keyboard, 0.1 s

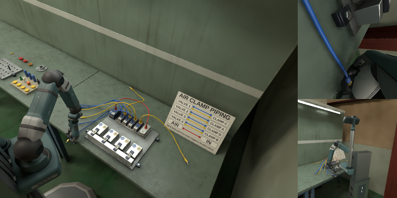R -455 1163 735, -58 78 -24, 61 23 -75, 13, tips 17 27 106, 18 67 108, 6 44 74. Base. Camera 1156, 6 70 72, 100 -9 0

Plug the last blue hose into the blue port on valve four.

> x1 thumb 0 2 0 index 0 -3 0
